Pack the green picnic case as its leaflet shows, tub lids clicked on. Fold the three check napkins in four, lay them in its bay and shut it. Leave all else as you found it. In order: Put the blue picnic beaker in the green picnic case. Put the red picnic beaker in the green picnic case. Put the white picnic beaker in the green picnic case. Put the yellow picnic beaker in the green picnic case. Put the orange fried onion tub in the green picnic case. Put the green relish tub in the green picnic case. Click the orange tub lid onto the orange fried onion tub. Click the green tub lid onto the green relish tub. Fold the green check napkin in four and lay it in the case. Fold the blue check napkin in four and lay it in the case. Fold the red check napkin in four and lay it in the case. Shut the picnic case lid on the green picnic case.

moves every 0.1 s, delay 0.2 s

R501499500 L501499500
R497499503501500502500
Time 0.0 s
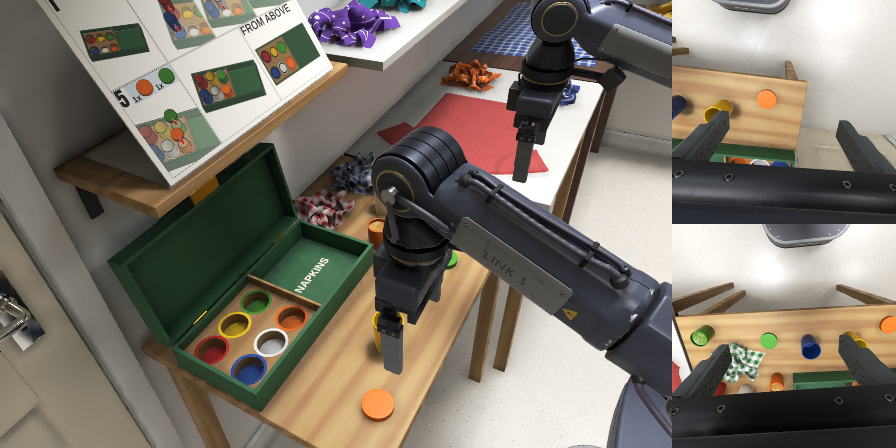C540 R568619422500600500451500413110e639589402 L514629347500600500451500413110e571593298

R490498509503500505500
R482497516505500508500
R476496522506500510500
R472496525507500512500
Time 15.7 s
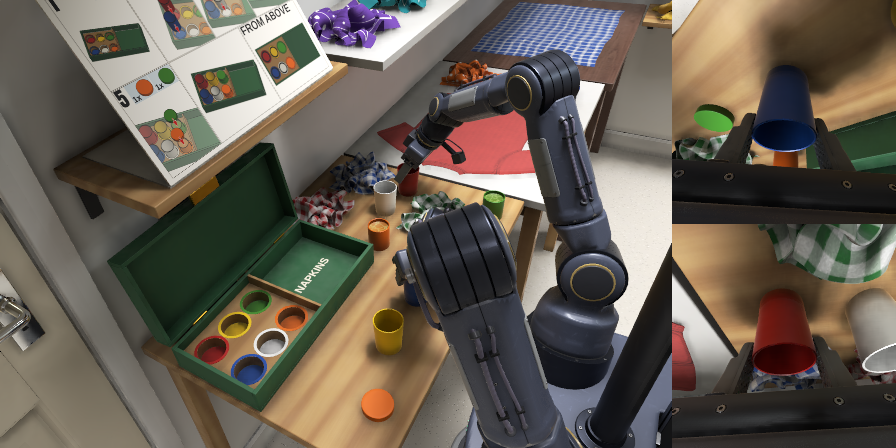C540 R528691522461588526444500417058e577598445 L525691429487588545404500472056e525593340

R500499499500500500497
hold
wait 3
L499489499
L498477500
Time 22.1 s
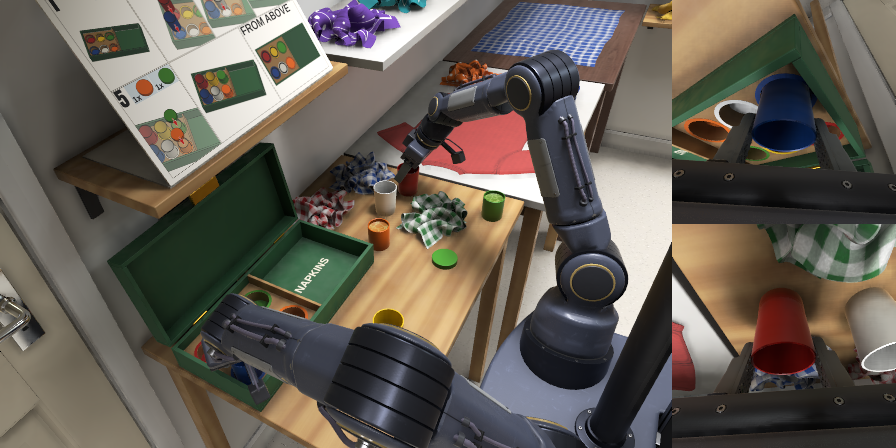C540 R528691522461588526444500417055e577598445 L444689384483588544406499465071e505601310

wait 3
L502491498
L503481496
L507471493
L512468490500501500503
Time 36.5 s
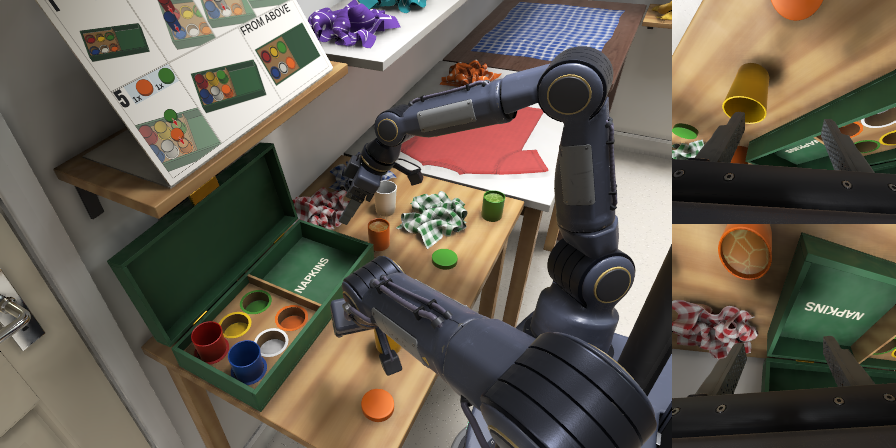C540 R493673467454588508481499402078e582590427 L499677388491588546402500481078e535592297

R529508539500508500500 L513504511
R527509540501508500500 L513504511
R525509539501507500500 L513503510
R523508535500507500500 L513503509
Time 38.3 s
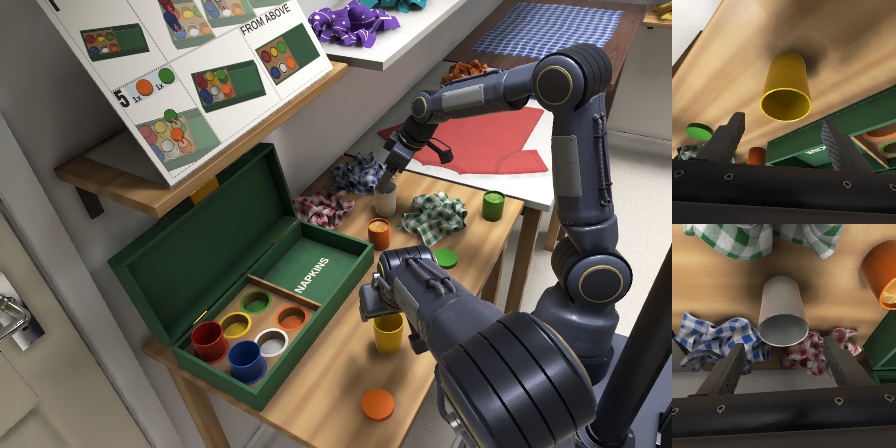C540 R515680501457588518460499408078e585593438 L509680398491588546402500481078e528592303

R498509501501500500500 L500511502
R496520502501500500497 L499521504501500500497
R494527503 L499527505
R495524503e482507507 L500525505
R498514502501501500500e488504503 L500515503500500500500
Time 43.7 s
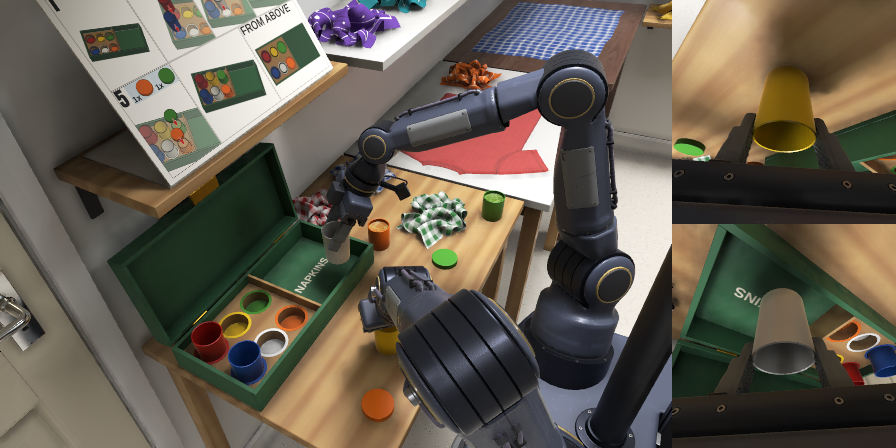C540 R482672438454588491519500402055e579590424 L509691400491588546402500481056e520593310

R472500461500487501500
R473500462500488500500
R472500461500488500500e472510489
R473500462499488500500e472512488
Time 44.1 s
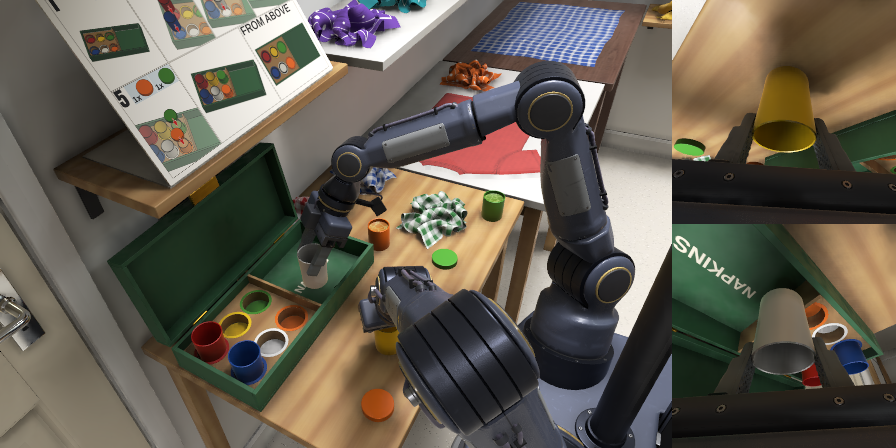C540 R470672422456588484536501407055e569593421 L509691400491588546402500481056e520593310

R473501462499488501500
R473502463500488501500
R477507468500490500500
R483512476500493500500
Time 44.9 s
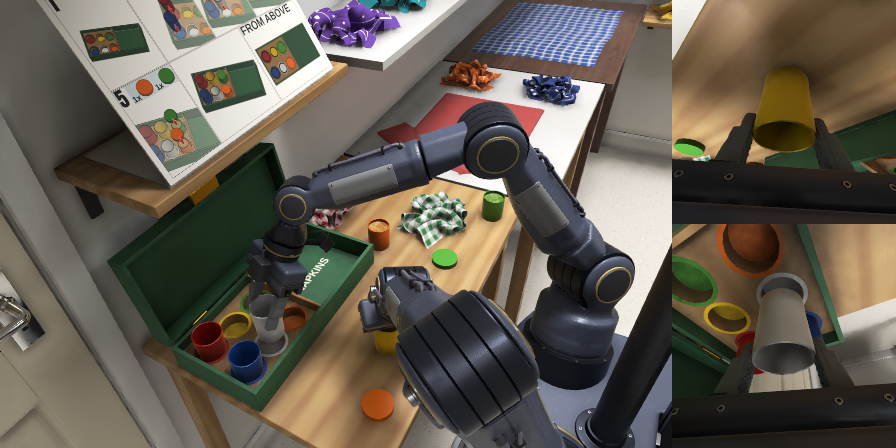C540 R452677394462588472560500420055e549603412 L509691400491588546402500481056e520593310

R501499499
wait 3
R501499501
R502499501
R502499501
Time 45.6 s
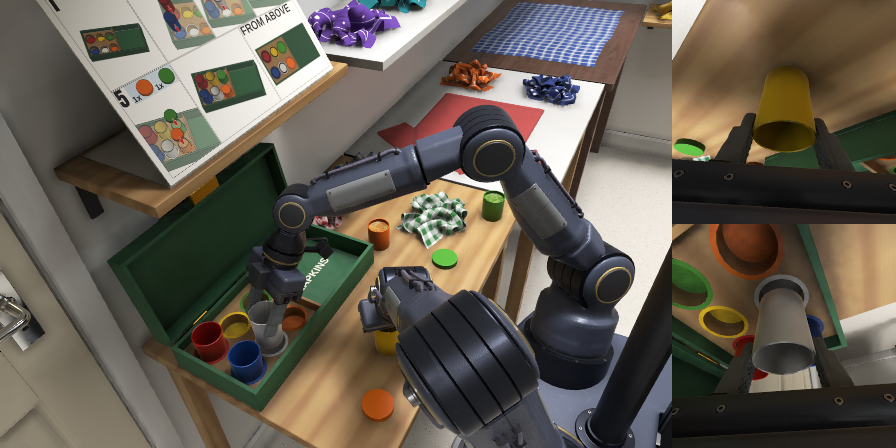C540 R451680394462588472560500420055e548604412 L509691400491588546402500481056e520593310

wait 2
R501501500
R501503500
R501505500
R501505500
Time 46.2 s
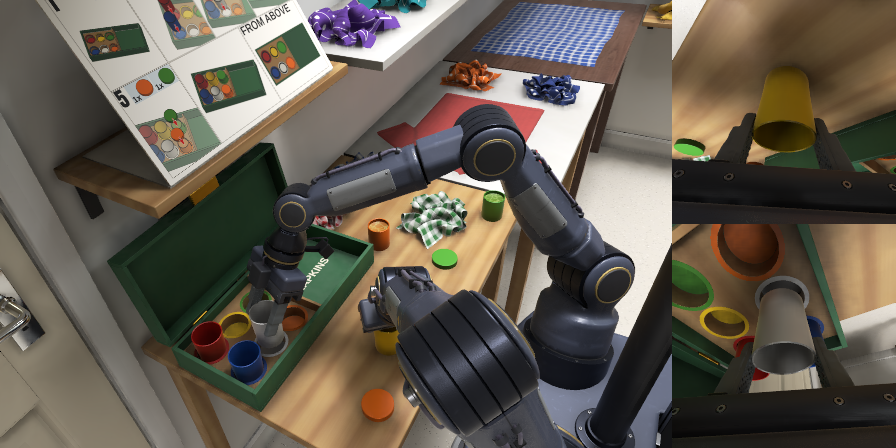C540 R452680394462588472560500420055e549604412 L509691400491588546402500481056e520593310

R501505500
R501505500
R501505500
R501505500
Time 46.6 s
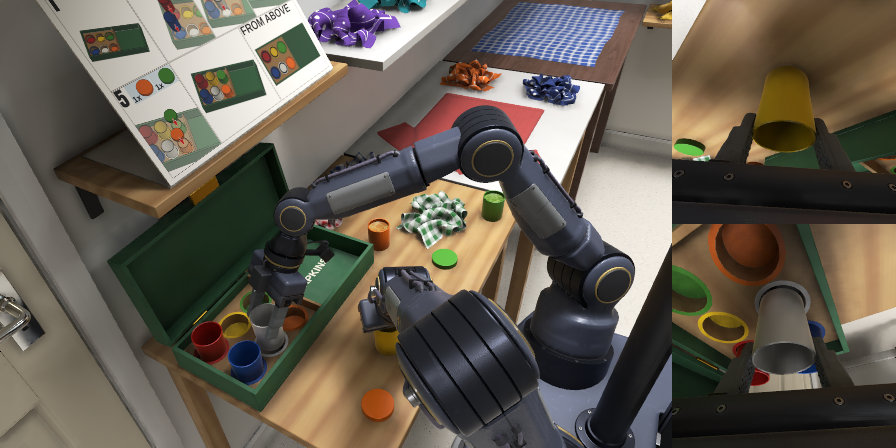C540 R451682394462588472560500420055e548605413 L509691400491588546402500481056e520593310

R501505500
R501505500
R501505500
R501505500
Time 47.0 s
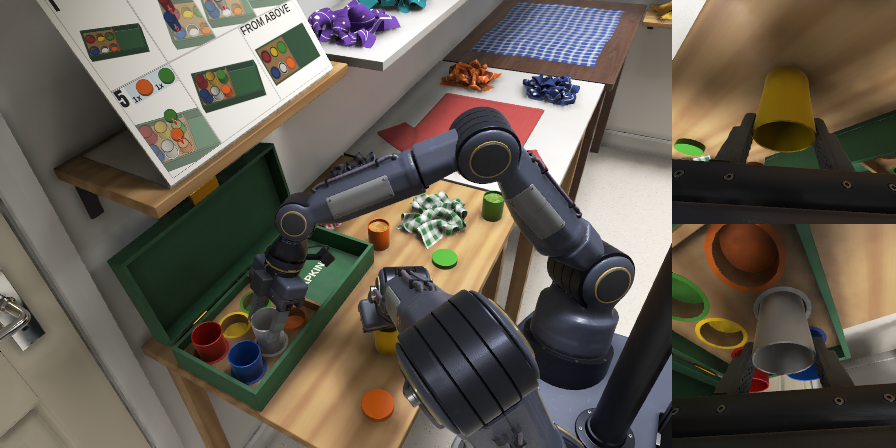C540 R452685394462588472560500420055e547605413 L509691400491588546402500481056e520593310

R501506500
R501505500
R501505500
R501505500
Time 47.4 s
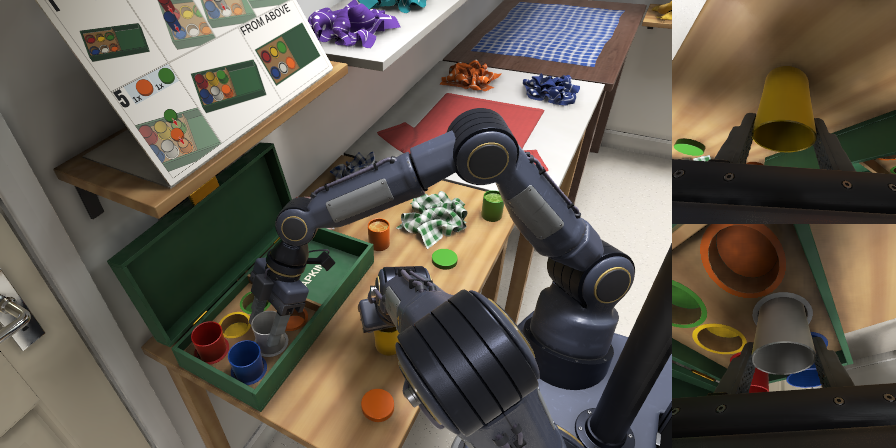C540 R452688394462588472560500420055e546606413 L509691400491588546402500481056e520593310

R501505500
R501499500
hold
hold
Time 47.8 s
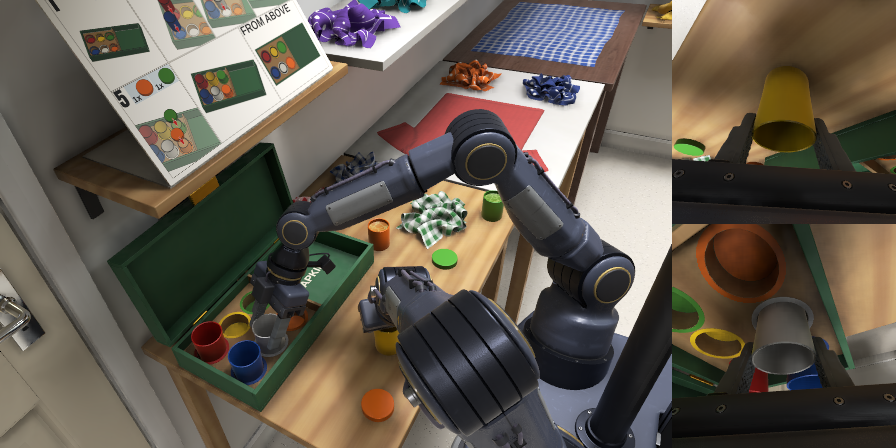C540 R451689394462588472560500420055e546606413 L509691400491588546402500481056e520593310

hold
hold
hold
R501499500500500500513
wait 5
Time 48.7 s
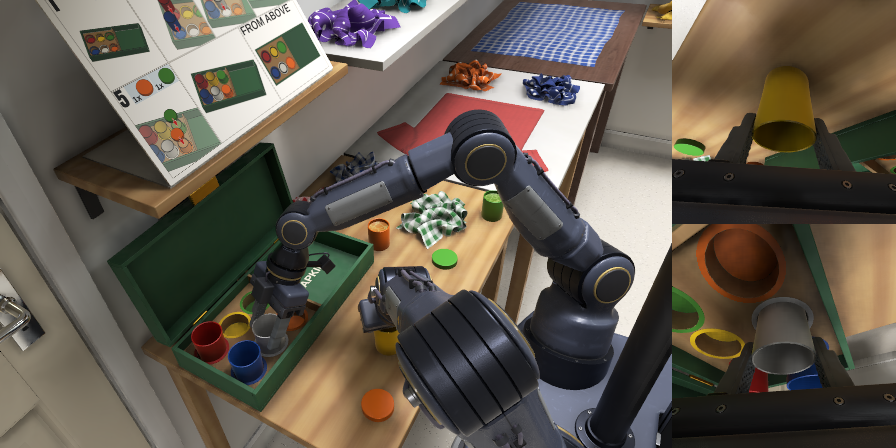C540 R451689394462588472560500420062e546606413 L509691400491588546402500481056e520593310

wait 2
R502489501
R504478503
R510469509
R516469517500499500500
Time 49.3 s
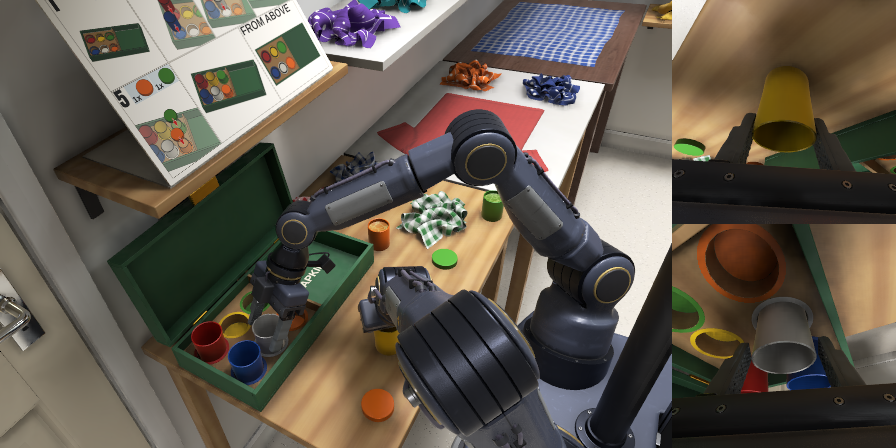C540 R452688394462588472560500420068e546606413 L509691400491588546402500481056e520593310

R523479527
R528491534500499500503
R531498537500499500500
R531499538500498500500
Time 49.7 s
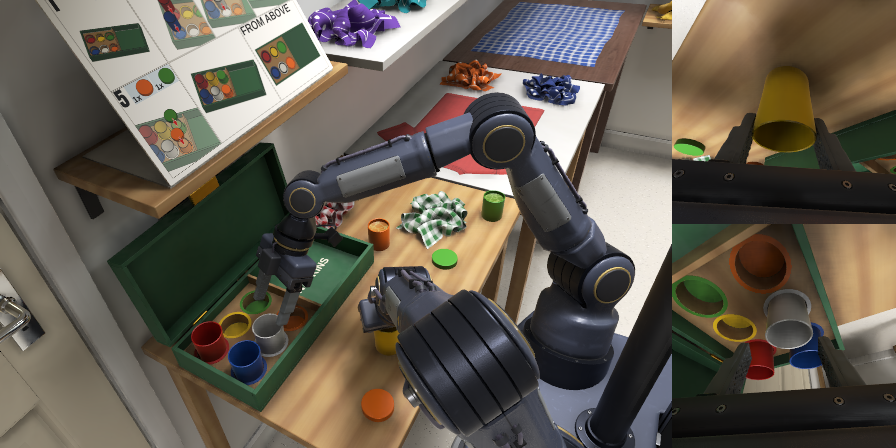C540 R458676403462588471561500421068e556599420 L509691400491588546402500481056e520593310

R530499537
R530499537500499500500e521494516
R530499537500499500500e521495514
R531499538500499500500e521496514
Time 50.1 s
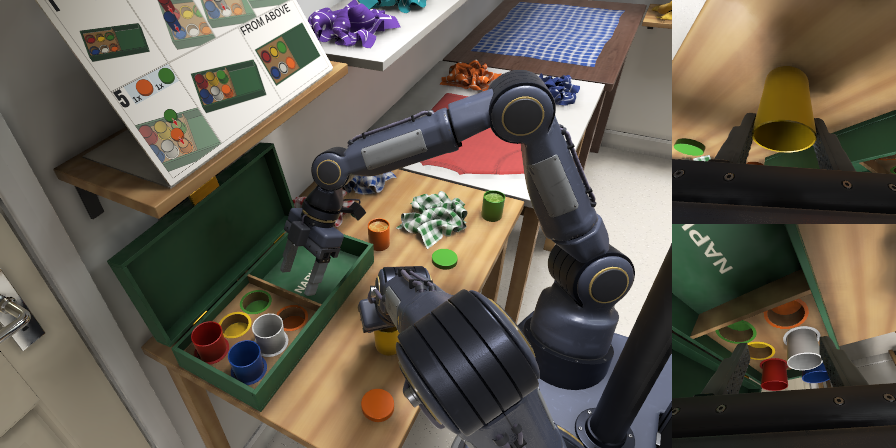C540 R469676417463588470562500422071e564597427 L509691400491588546402500481056e520593310

R530499536500498499500
R531498537500498499503
R531499538
R531499538501499500500
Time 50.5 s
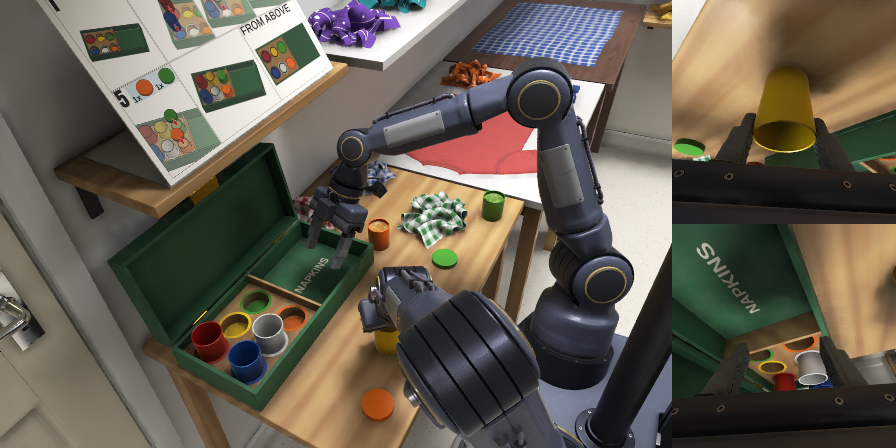C540 R480676433463588470564500423071e572595433 L509691400491588546402500481056e520593310

R530499537
R531500537500499500500
R531505536
R531510534
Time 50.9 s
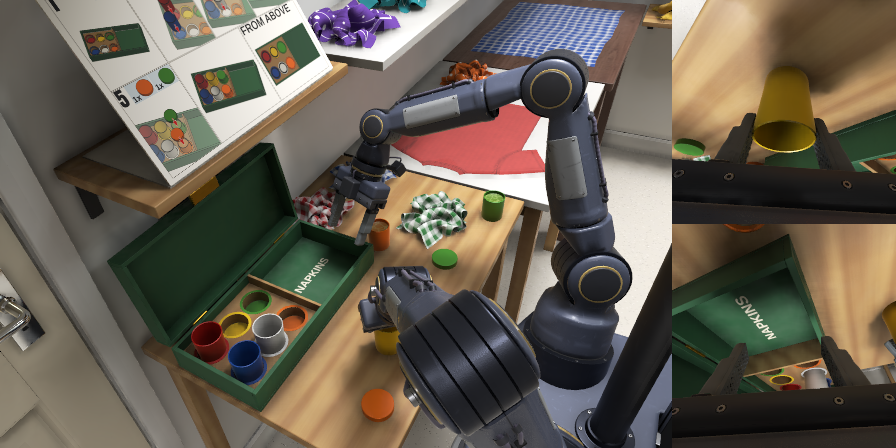C540 R492676449464588469565500424074e580594439 L509691400491588546402500481056e520593310

R528513529
R524512524
R518510518
R513507512
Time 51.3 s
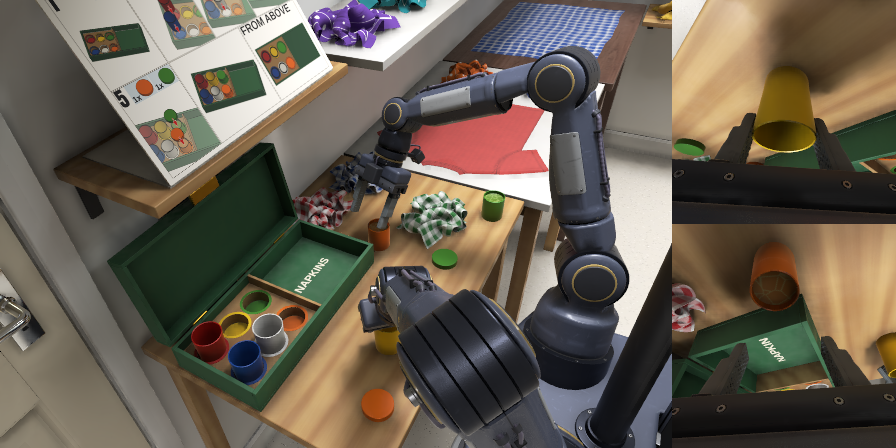C540 R504679464464588469566500424074e585595443 L509691400491588546402500481056e520593310

R507504506
hold
hold
hold
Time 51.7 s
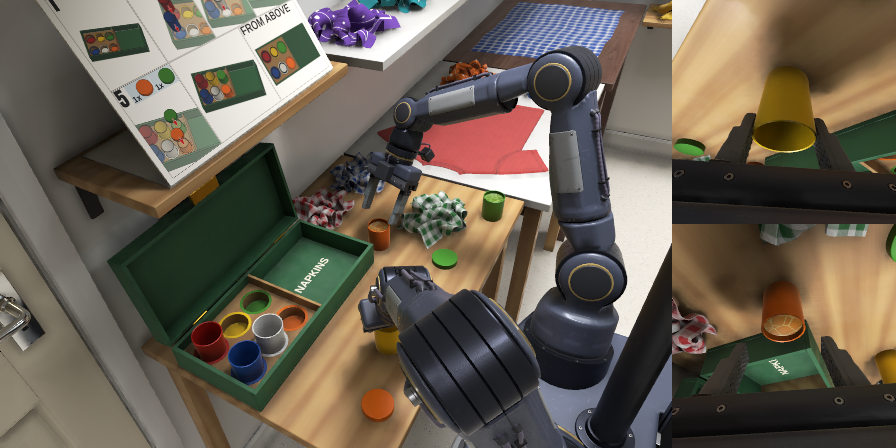C540 R509683470464588469566500425074e586596445 L509691400491588546402500481056e520593310

hold
hold
R500499499
hold
R500499499
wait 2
L499490500
L497479502
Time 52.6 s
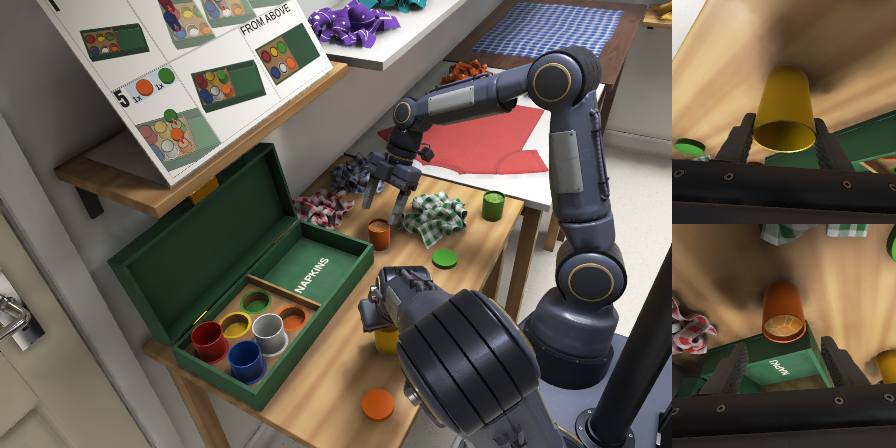C540 R509683470464588469566500424074e586596445 L509691400491588546402500481056e520593310

L493467504
L490462505
L481467509500501500500
L472477513500502500500
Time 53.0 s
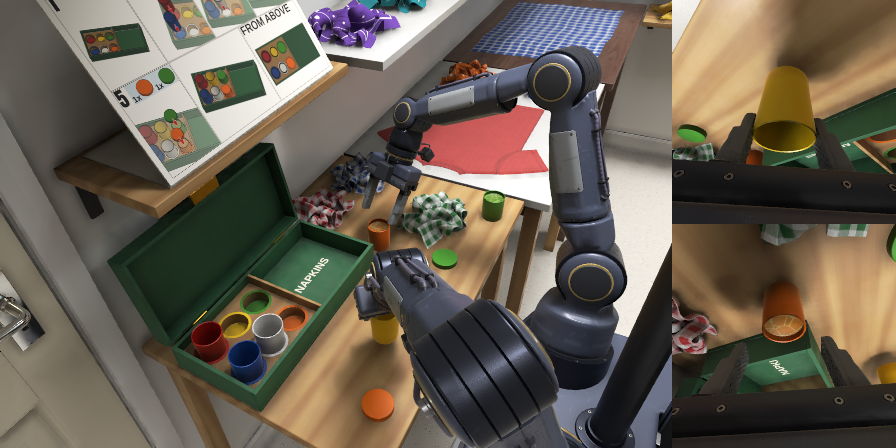C540 R509683470464588469566500424074e586596445 L507682401491588546402500481056e523593307

L464488516500503500500
L461494517500503500500
L460498518500503500500
L460499518501503501500
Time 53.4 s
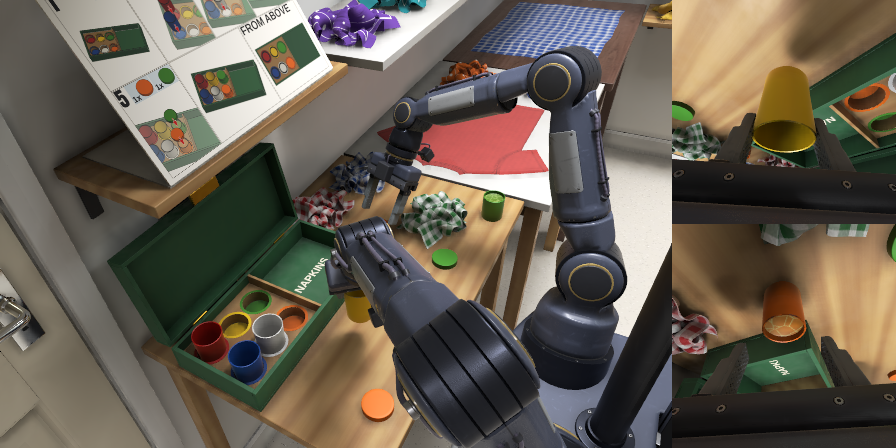C540 R509683470464588469566500424074e586596445 L494673407493589546401500484056e520594308

L461499517501503501500
L462499517500503500500
L461498517500503500500
L460498517501503501500
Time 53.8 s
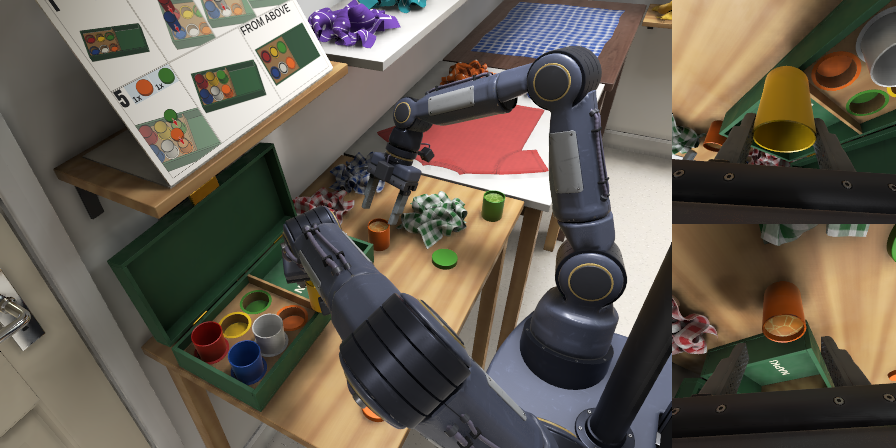C540 R509683470464588469566500424074e586596445 L477673413495588546401500489056e508598315

L460498515501503501500
L460499512500503501500
L459500502500504500500
L459501492500504500500
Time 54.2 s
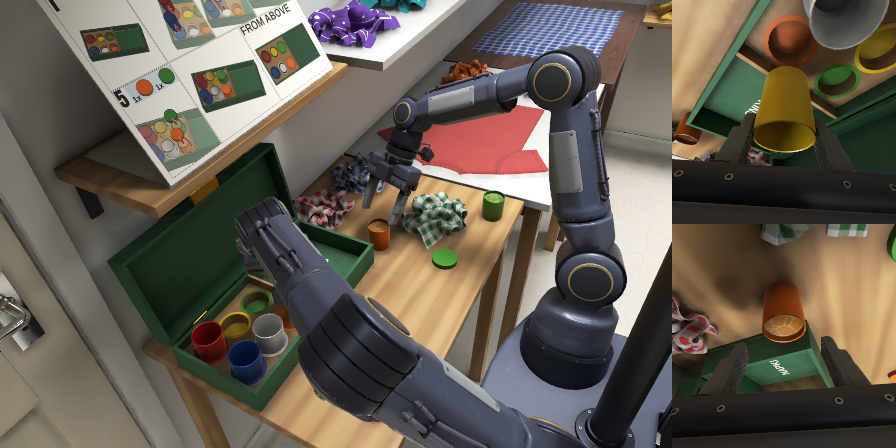C540 R509683470464588469566500424074e586596445 L460673420497588547400500493056e498606322

L460501483501504500500
L464502481501504501500
L469507481
L476512485500502500500
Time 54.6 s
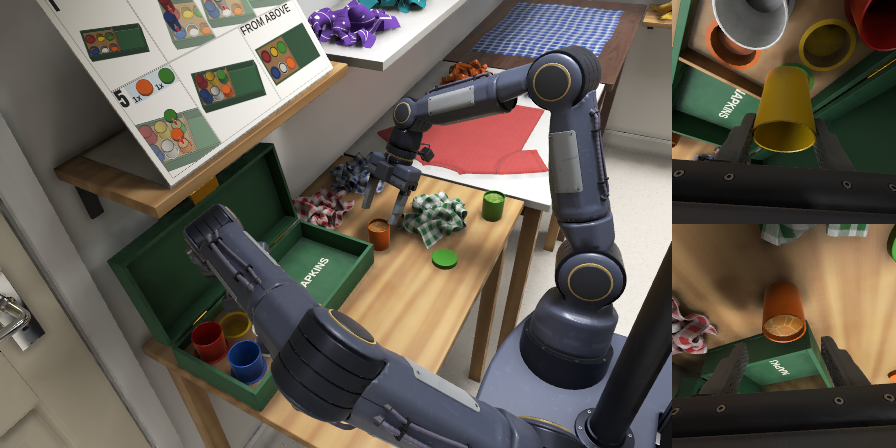C540 R509683470464588469566500424074e586596445 L443673416500588547400501499056e490613325

L486514491
L494514496
L500508499
hold
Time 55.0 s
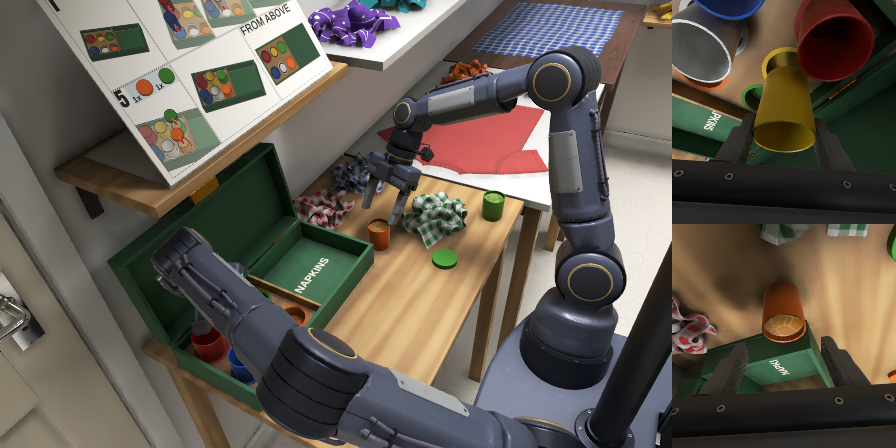C540 R509683470464588469566500424074e586596445 L435678410502588547400501502056e485618323

L500499499
hold
hold
L501501499
L501504499
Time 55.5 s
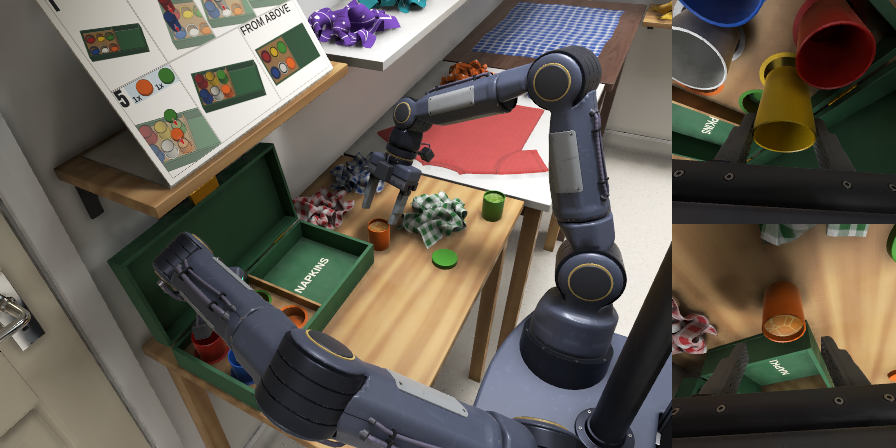C540 R509683470464588469566500424074e586596445 L434680410501588547400500502056e485619323

L501505499
L501505500
L501505500
L501506499
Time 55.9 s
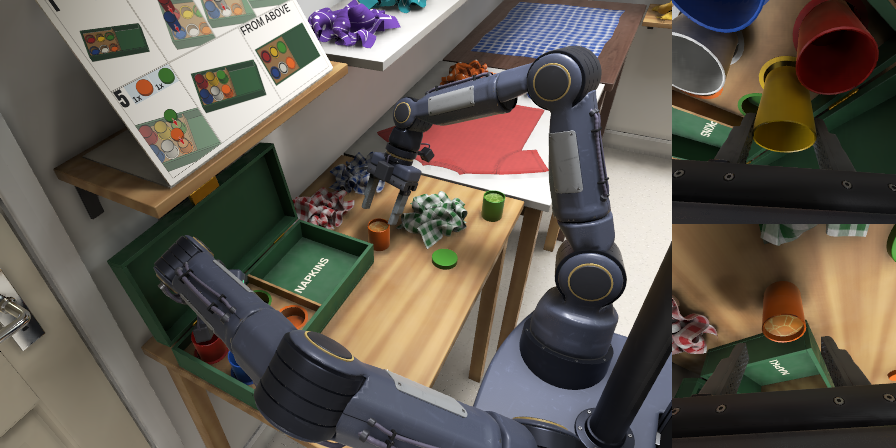C540 R509683470464588469566500424074e586596445 L435682410501588547400500502056e484619323

L501506499
L501505499
L501505500
L501505500
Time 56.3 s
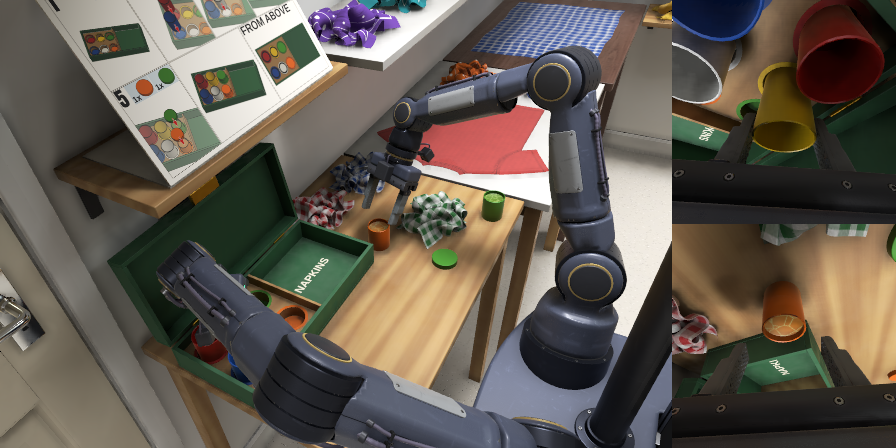C540 R509683470464588469566500424074e586596445 L435684410501588547400500502056e484620323

L501506500
L500505499
L500505499
L501505499
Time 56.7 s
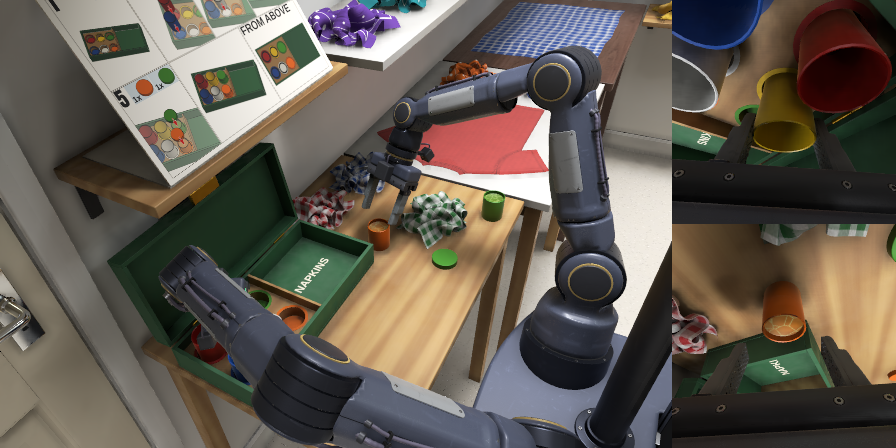C540 R509683470464588469566500424074e586596445 L435687410501588547400500502056e483621323

L501505499e496505499
L500505499
hold
L501499499
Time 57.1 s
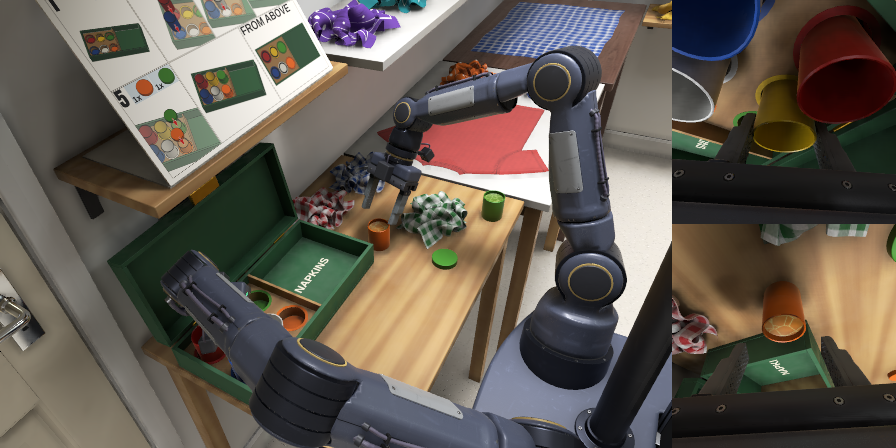C540 R509683470464588469566500424074e586596445 L435689410501588547400500502056e483622323

hold
L501499500
hold
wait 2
L500499499500500500512
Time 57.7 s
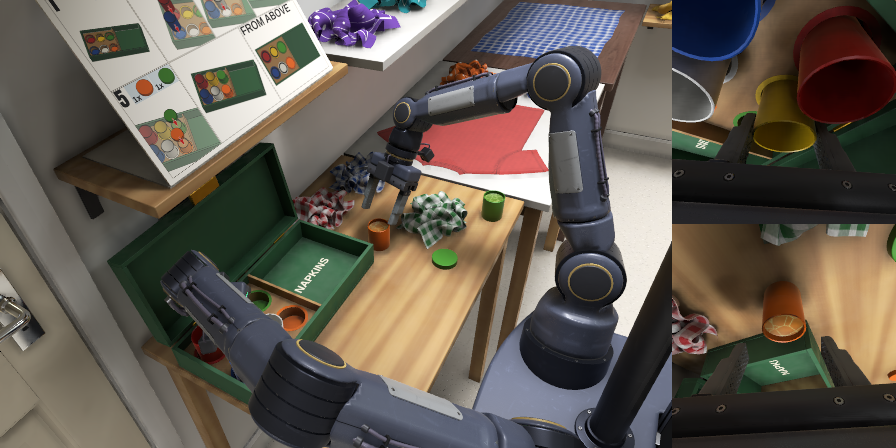C540 R509683470464588469566500424074e586596445 L435689410501588547400500502056e482622322

hold
hold
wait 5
L501489499
L502479497
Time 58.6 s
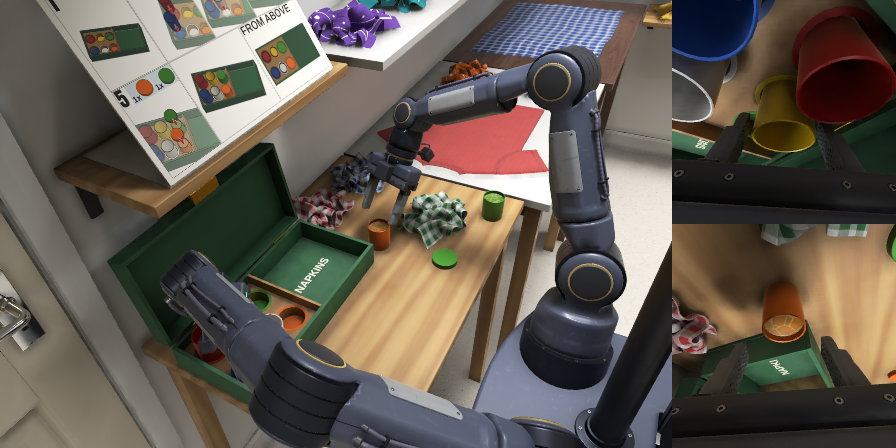C540 R509683470464588469566500424074e586596445 L435689410501588547400500502068e482622322

L507469492499500501500
L514467486498501501503
L525476480495502501500
L534489475493503500505
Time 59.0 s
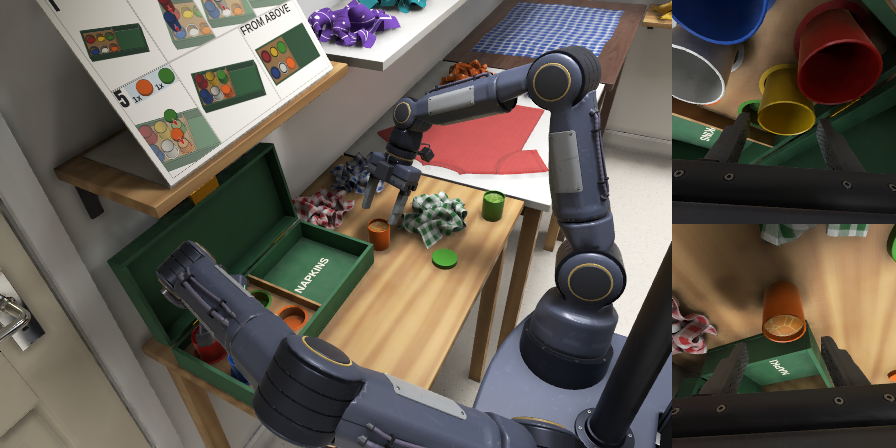C540 R509683470464588469566500424074e586596445 L435682409501589547400500502068e485619321

L538497473492504501500
L538498472492504501506
L539498472492504501500
L539498473492504500500
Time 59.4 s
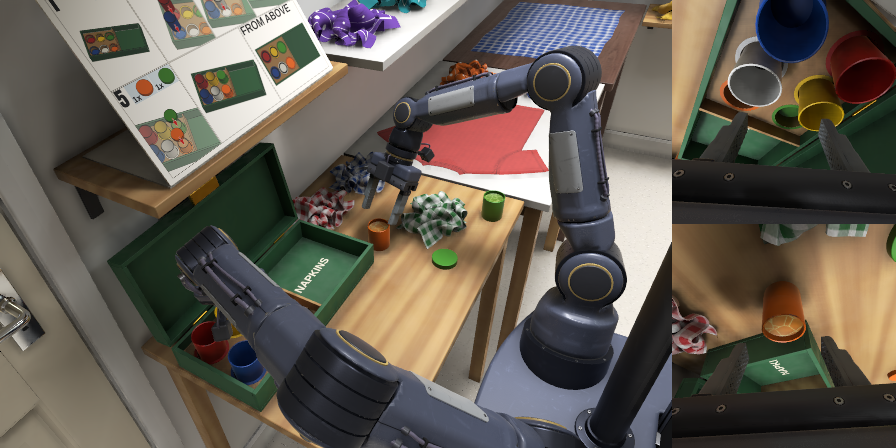C540 R509683470464588469566500424074e586596445 L448676400502592539400499506073e494609315

L539500473492504500500
L538503473492503501500
L538508474492503501500
L538512474492504501500
